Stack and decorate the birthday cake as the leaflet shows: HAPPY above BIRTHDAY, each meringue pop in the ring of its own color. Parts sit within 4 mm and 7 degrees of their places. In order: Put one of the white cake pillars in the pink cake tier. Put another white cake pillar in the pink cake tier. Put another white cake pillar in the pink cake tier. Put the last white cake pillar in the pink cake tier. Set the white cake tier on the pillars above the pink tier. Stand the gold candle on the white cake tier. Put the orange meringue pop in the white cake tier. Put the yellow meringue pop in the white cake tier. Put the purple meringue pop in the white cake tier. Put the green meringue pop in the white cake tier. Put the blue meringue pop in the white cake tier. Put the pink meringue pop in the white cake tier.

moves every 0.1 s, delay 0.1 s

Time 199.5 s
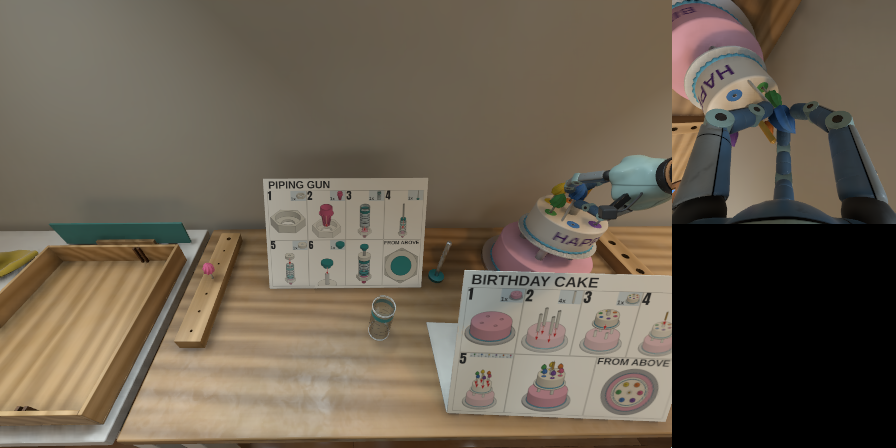C542 R629584366494569572490428569024t500477646i515508646m481510646e571519266 E494542

R516503499502503499500t500510496i493493496m507492496
Rt500508497i495494497m505494497
hold
Rt500509496
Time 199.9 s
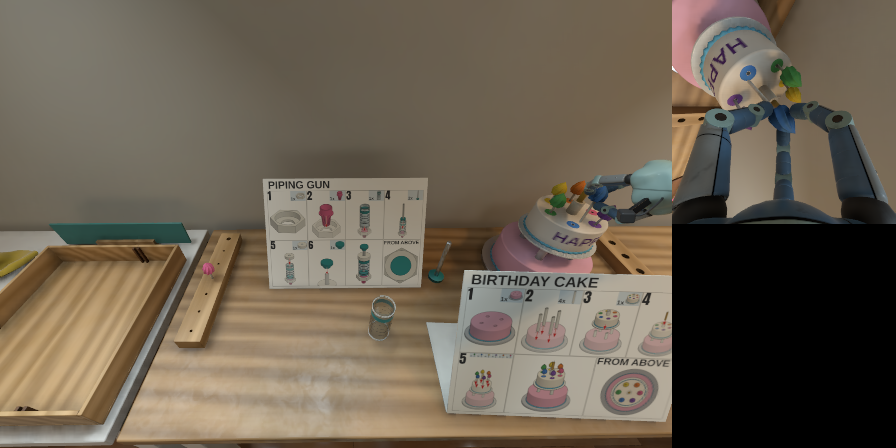C542 R636585366497568573492427568025t500477646i515508646m481510646e573520267 E494542

hold
R499501500502500500500
R498502500504500500500
R498504500505500500500
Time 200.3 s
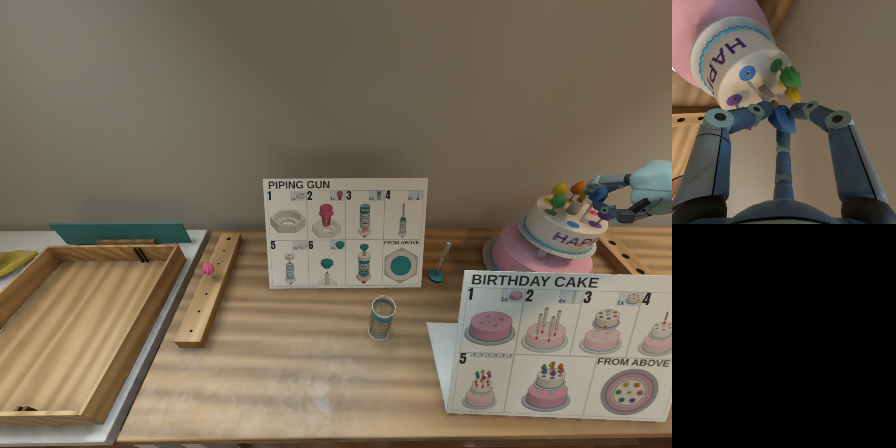C542 R635586366497567575492425566025t500477646i515508646m481510646e573520267 E494542

R498505500504500499500
R499506500503500499500
R499506500502500500500
R500506500
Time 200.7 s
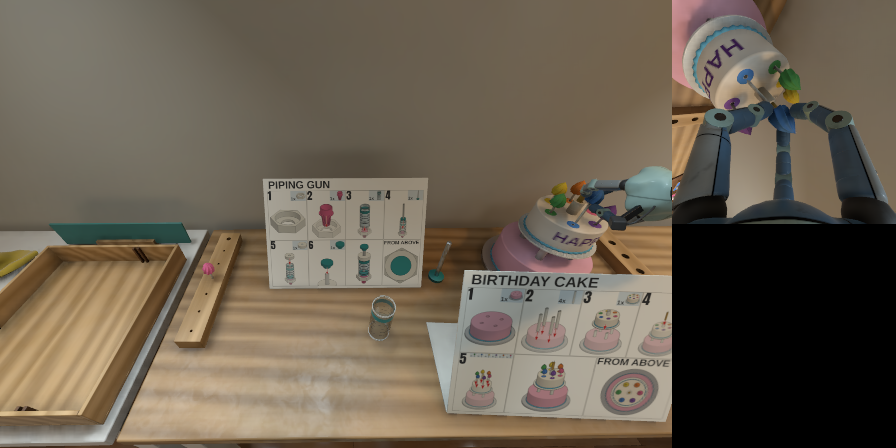C542 R635588366498562578491422562025t500477646i515508646m481510646e573519266 E494542

R500505500
R500505500
R500506500
R500506500
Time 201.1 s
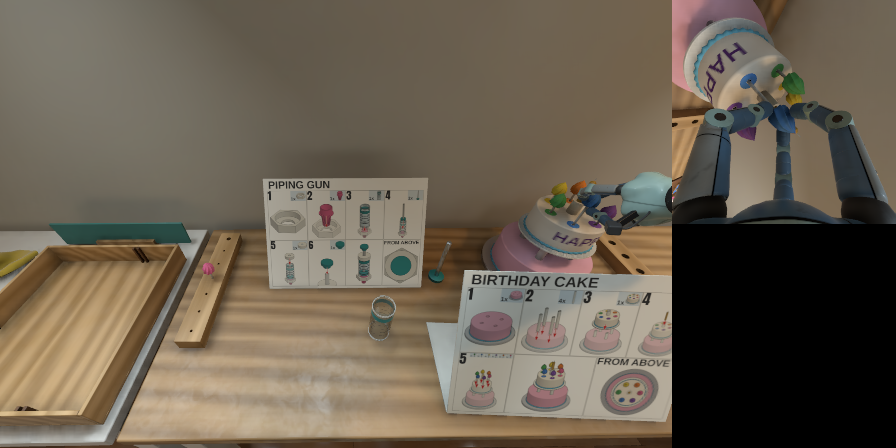C542 R635590366498562578491422562025t500477646i515508646m481510646e573520267 E494542

R500505500
R500505500
R500505500
R500505500
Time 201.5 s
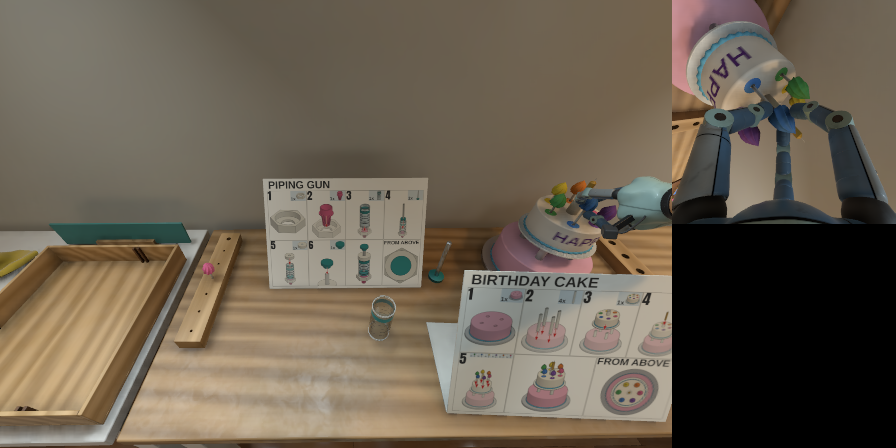C542 R635592366498562578491422562025t500477646i515508646m481510646e574520268 E494542

R500506500
R500506500501500500500
R500505499
R500505499502500500500
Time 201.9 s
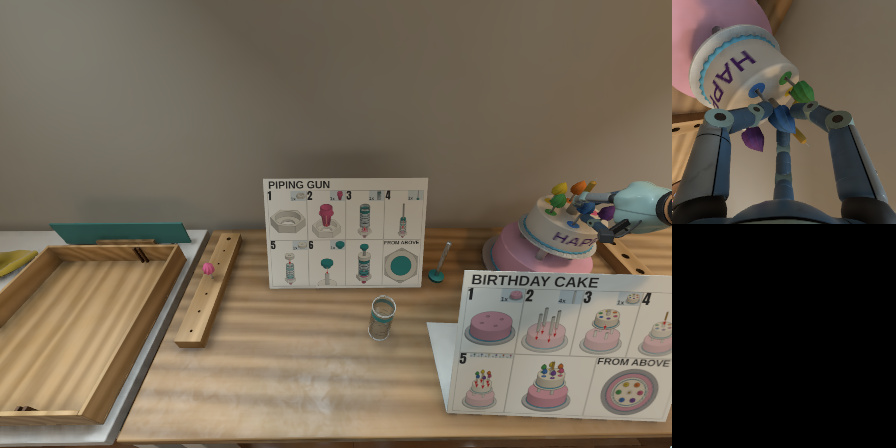C542 R635595366498561579491421561025t500477646i515508646m481510646e574521268 E494542

R500506499
R501506499502500500500
R501505499502500500500
R500503499
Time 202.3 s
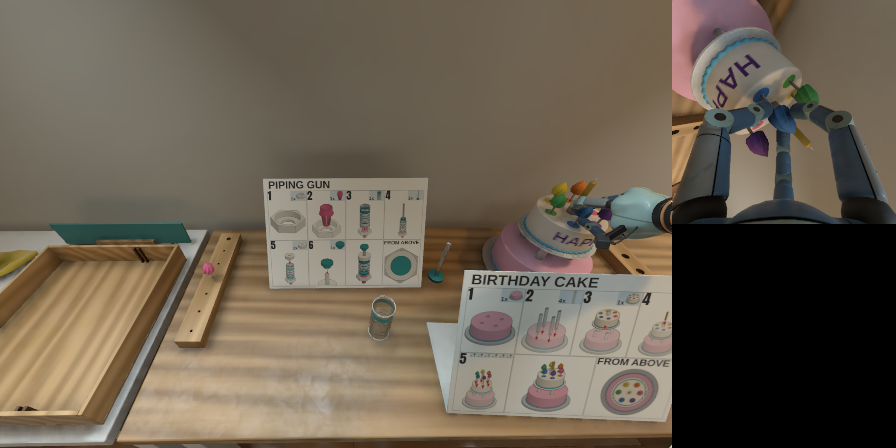C542 R635597366498559581491419559025t500477646i515508646m481510646e575521268 E494542

R500501499501500500500
R500500500
hold
Rt500507498i496496498m504495498
